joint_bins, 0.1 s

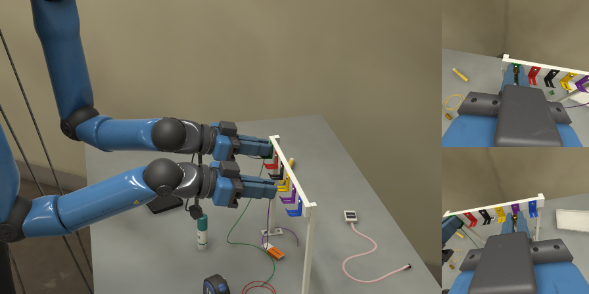R joints -12 1 112 15 -40 -14, 622 -60 1136, 89 36 -26, 38 -93 0, 10. L joints -30 2 110 -59 -62 55, 590 116 1125, 90 35 -26, 37 -93 0, 10. Torso joints 799. Base. Camera 721 -1187 1929, -15 84 -52, 98 18 0

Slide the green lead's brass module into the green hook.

128 128 128 128 128 128 0 128 128 128 128 128 128 69 128 128 128 128
